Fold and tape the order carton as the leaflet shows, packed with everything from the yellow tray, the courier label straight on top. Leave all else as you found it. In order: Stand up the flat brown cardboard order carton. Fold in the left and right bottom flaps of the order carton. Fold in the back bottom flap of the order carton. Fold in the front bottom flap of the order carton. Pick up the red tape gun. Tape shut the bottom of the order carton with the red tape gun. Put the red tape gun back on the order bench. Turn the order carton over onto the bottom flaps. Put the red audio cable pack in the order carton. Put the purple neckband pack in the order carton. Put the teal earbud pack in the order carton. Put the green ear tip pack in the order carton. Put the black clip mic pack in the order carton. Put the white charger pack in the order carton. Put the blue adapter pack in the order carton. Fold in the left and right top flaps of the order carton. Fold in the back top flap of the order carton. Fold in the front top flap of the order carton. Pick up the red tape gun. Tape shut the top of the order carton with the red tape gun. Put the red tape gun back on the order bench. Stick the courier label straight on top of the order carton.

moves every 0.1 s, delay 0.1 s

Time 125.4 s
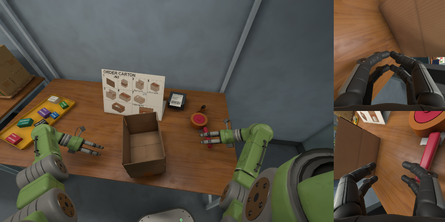C550 R552670345426563524567566534057t518463646i518537646m482537646r482463647e554630267 L405680333578562493553428455000t518508645i518494646m482495646r482508645e404614283

R545500496513505489500t500501500i500499500m500499500r500501500 L474496491509515509500t500525502i500469502m500468502r500530502
R545499496513506488500 L474497491509515509500t500530500i500467500m500466500r500531500e493490503
R544499497513506487500 L473496492509515508500m500477499r500521499e492487503
R544500497513506487500e500504496 L472496492509516508500i500490499r500509499e493490503
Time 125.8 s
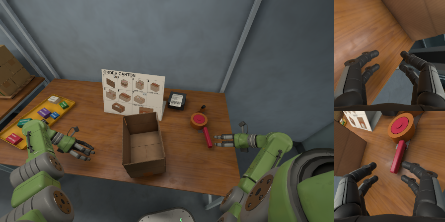C550 R572671344440568543580545540055t518464646i518536646m482536647r482464647e555632263 L393680329567573487550443435056t518537647i518464647m482464647r482537647e401612283

R540500497511506489500 L472496493508516508500
R533500497509505491500 L471495494509515508500m500499500
R522500498507503494500 L471497493509515508500t500499500
R510499498503502497500 L472497492509516508500m500501500
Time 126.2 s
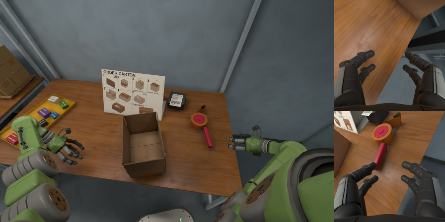C550 R588670344454568557588527539055t518464646i518536647m482536647r482464647e555634261 L380679327555582483538458418068t518542646i518459647m482458647r482542647e398608284

L472496492508516508500r500499500
R500500499 L472496492508515508500
L472497493508515508500
L473497493508516508500
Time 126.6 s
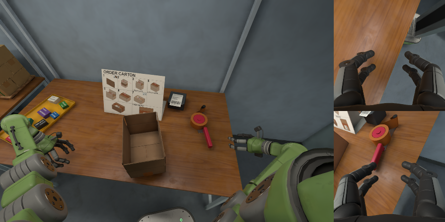C550 R589671343456568559589525538055t518464646i518536647m482536647r482464647e555634261 L367678324541590483522472406067t518541646i518459647m482458647r482541647e397610282

L472496492509516509500
L472497491508515509500
L473497492508515509500
L473497492508515509500
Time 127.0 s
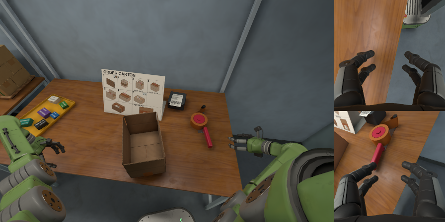C550 R589671343456568559589525538055t518464646i518536647m482536647r482464647e555634261 L352677321524596488499487401067t518541646i518459647m482458647r482541647e396614278

L473498491508515510500
L472498492508515511500
L473498492507514511500
L474498492507514510500
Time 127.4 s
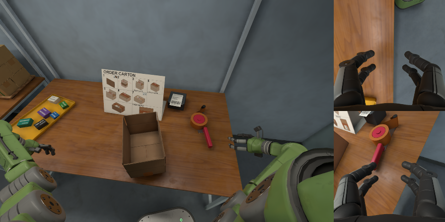C550 R589671344456568559589525538055t518464646i518536647m482536647r482464647e555634261 L341676318509599495481496402067t518541646i518459647m482458647r482541647e396617274

L481499494505511508500
L492498497
L499499499
hold
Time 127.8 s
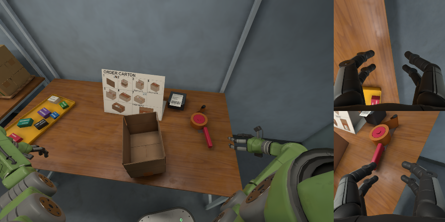C550 R589670344456568559589525538055t518464646i518536647m482536647r482464647e555634261 L334676316500600500469500405067t518541646i518459647m482458647r482541647e396619271

hold
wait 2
L502499500
hold
hold
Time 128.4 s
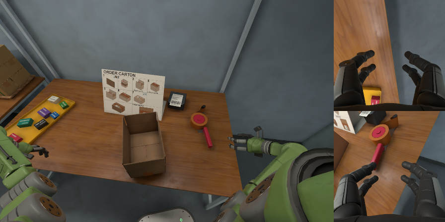C550 R589670344456568559589525538055t518464646i518536647m482536647r482464647e555634261 L335676317500600499469499405067t518541646i518459647m482458647r482541647e397620271

hold
B501502499
B504509498
B507518496
B511528494
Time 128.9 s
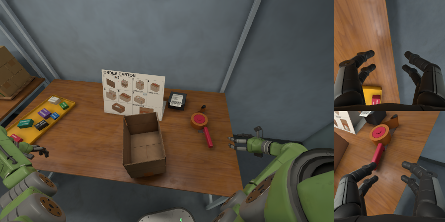C550 R588671344455568559589525538055t518464646i518536647m482536647r482464647e555634261 L334675317499600500469499405067t518541646i518459647m482458647r482541647e396620271

B514537491
B518545489
B520551488
B522556487
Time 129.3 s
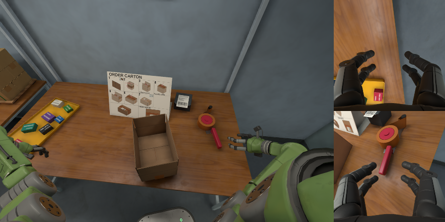C550 R588671344456568559589525538055t518464646i518536647m482536647r482464647e557634261 L334676317500600499469499405067t518541646i518459647m482458647r482541647e399619271

B523559486
B524560485
B524560485
B524559486
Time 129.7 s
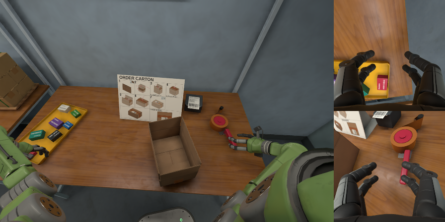C550 R589671344456568559589525538055t518464646i518536647m482536647r482464647e559634261 L335676317500600499469499405067t518541646i518459647m482458647r482541647e400620270

B523557487
B521552488
B518546489
B515538490
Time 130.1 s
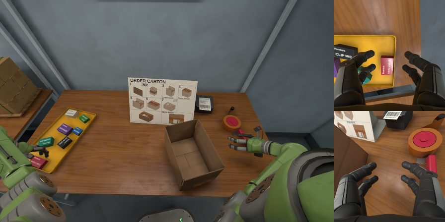C550 R590670343456568559589525538055t518464646i518536647m482536647r482464647e559634260 L335677316500600499469499405067t518541646i518459647m482458647r482541647e400620270

B512530492
B508521495
L503497499 B504512497
hold
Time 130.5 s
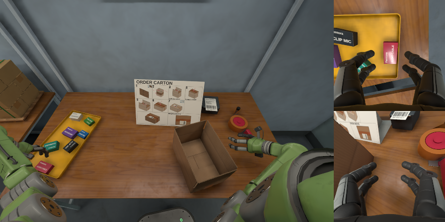C550 R590670343456568559589525538055t518464646i518536647m482536647r482464647e558634261 L336677316500600499469499405067t518541646i518459647m482458647r482541647e399620271

hold
hold
hold
hold
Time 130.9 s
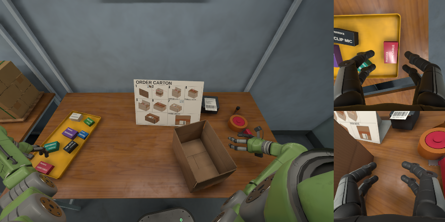C550 R589671344456568559589525538055t518464646i518536647m482536647r482464647e555634261 L334676317500600500469500405067t518541646i518459647m482458647r482541647e396620272

hold
hold
hold
hold
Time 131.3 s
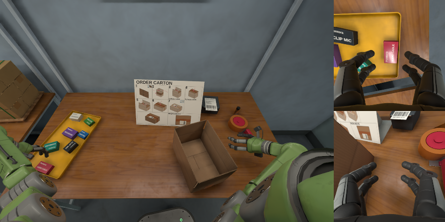C550 R589670344456568559589525538055t518464646i518536647m482536647r482464647e556634261 L335676317500600499469499405067t518541646i518459647m482458647r482541647e397619271

L501499500500508500500t500502500i500498500m500498500r500503500
L501500500500516500500t500508500i500492500m500492500r500508500
L500500501500519500500t500513500i500487500m500487500r500513500
L500500501500519500500t500512500i500488500m500488500r500512500
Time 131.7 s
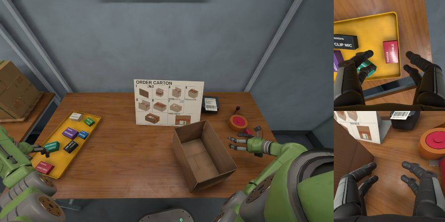C550 R589671344456568559589525538055t518464646i518536647m482536647r482464647e555634261 L334676317500600499455499411077t518547646i518454647m482454647r482546647e396619272

L501500501500518500500
L501500500500518500500
L500500500501519500500
L500500500501519500500
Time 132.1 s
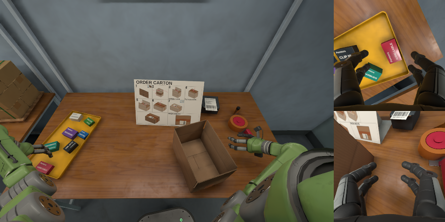C550 R589671344456568559589525538055t518464646i518536647m482536647r482464647e555634261 L334677317500600499432500427096t518556646i518445647m482444647r482555647e396619272

L501500500500518500500
L501500501500518500500
L500500501500519500500
L500500501500519501500
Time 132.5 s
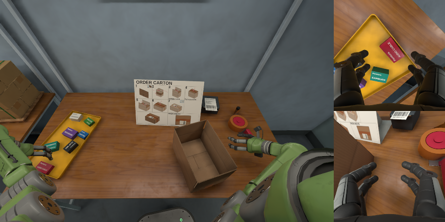C550 R589671344456568559589525538055t518464646i518536647m482536647r482464647e555634261 L334677318500600500414500449096t518556646i518444647m482444647r482556647e396619272

L501500501500518501500
L501500500500518500500
L501500500500519500500
L500500500501519500500
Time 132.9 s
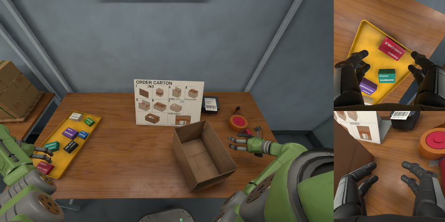C550 R589671344456568559589525538055t518464646i518536647m482536647r482464647e555634261 L334678319500600499403500475096t518556646i518444647m482444647r482556647e396619273

L500500500501518500500
L500499500500518500500
L501499501500519500500
L501500501500519500500
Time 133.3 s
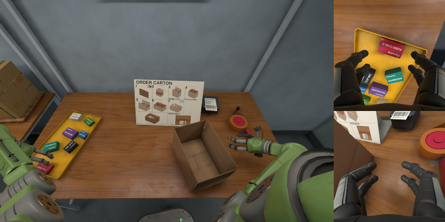C550 R589670344456568559589525538055t518464646i518536647m482536647r482464647e555634261 L334678319500600500400500503096t518556646i518444647m482444647r482556647e396618273

L501501500500518500500
L500500500500517500500
L500499500500511500500
hold
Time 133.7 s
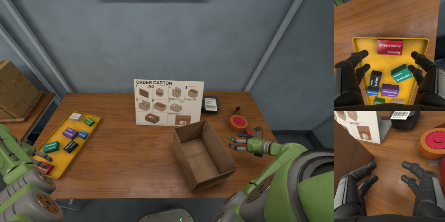C550 R589671344456568559589525538055t518464646i518536647m482536647r482464647e555634261 L334679320500600500404500529096t518556646i518444647m482444647r482556647e396618273

hold
L501517499500500501500t500501500i500499500m500499500r500501500
L500533499500501501500
L500536498
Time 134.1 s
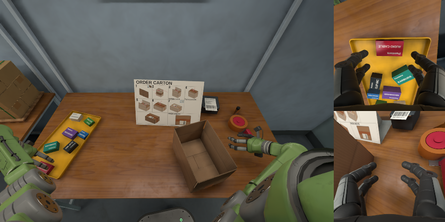C550 R589671344456568559589525538055t518464646i518536647m482536647r482464647e555634261 L334684320500600499405500530097t518557646i518444647m482444647r482556647e396618273

L500528499
L501516499
hold
L501499499
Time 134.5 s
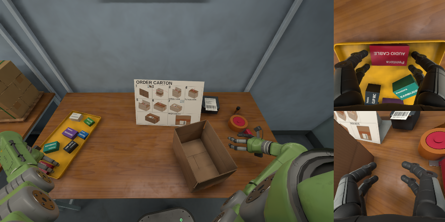C550 R589670343456568559589525538055t518464646i518536647m482536647r482464647e556634261 L334694319500600499405500531097t518557646i518444647m482444647r482556647e395617274

L501499499501500500500t500496500i500502500m500502500r500498500
L501499499t500490500i500507500m500507500r500492500
Lt500488500i500511500m500511500r500489500
Lt500491500i500511500m500511500r500489500
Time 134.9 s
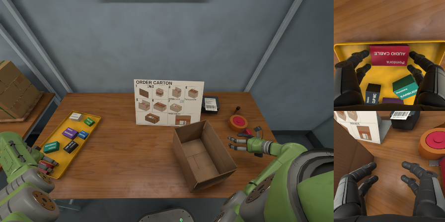C550 R589671344456568559589525538055t518464646i518536647m482536647r482464647e555634261 L334694320500600500405500531086t518550646i518448647m482448647r482552647e395617274

Lt500495500i500510500m500510500r500495500
Lt500508500i500499500m500504500r500495500
Lt500505500i500501500r500498500
Lt500499500i500507499m500505499r500493499
